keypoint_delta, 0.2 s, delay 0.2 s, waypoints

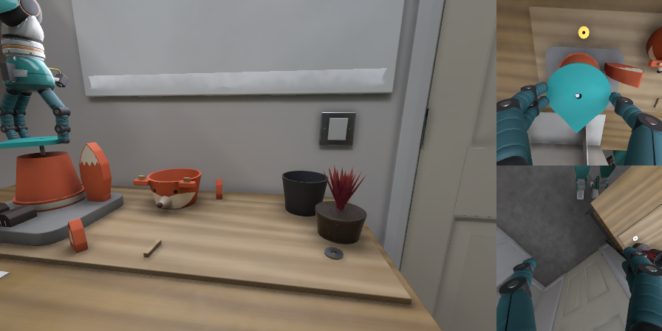R 316 -181 26, 0 100 0, -69 0 72, 126, tips 0 -75 146, 12 74 147, -12 74 147. L -431 47 483, -1 100 0, 99 1 -16, 90, tips 0 54 146, 12 -53 147, -12 -53 147. Base. Head 46 13. Camera 226, 0 22 97, 100 0 0

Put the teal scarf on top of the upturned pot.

R500499500500501499500501499 L500510500486499503514499498t500493501i500506501m500505501 B500500500 E499500
